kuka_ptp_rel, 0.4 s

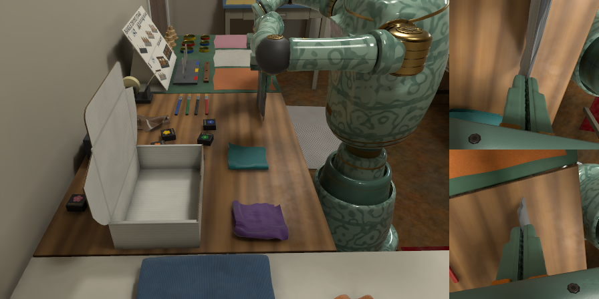R joints 101 67 -94 134 120 -106 12, 373 -265 138, 0 -1 -100, -100 1 0, 2. L joints 100 4 -92 105 123 -107 44, 375 -50 137, 0 1 -100, -100 2 0, 2. Torso joints 266. Base. Camera 532 1061 648, -1 -82 -57, -100 2 0

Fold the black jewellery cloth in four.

R: GRIP(0.0)
L: GRIP(0.0)
